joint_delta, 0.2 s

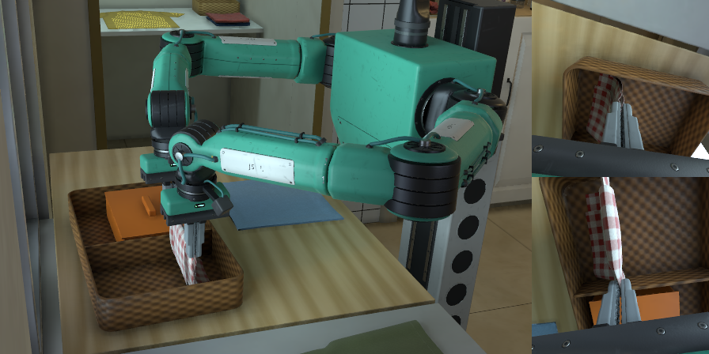R joints 94 14 -94 85 -84 81 -17, 606 41 889, 1 11 -99, 100 -3 1, 4. L joints 97 41 -98 96 99 -81 -37, 614 187 886, -1 -11 -99, 100 -3 -1, 2. Torso joints 525. Base. Camera 965 1189 1490, -40 -83 -40, -91 42 4

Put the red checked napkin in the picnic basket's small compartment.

R485487494446492493459502 L485474495444493511469498 T499 B500500500
